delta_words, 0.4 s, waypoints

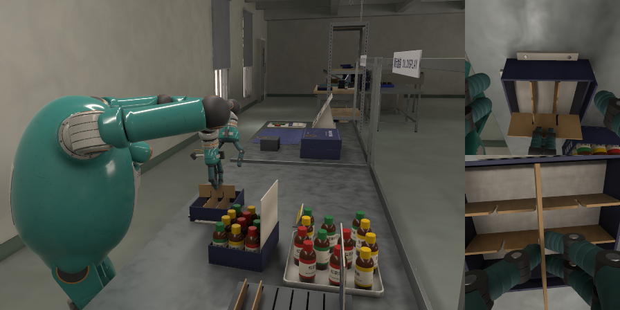R -67 449 1353, 11 99 5, 23 -7 97, 0, tips 0 -7 145, 12 7 146, -12 7 146. L -31 408 1519, -10 92 -39, 96 -1 -28, 90, tips 0 54 146, 12 -53 147, -12 -53 147. Base. Camera 558, 0 24 97, 100 2 0

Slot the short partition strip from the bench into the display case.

R left 1 down 4 tipaway 0t500519489i500484492m500484493
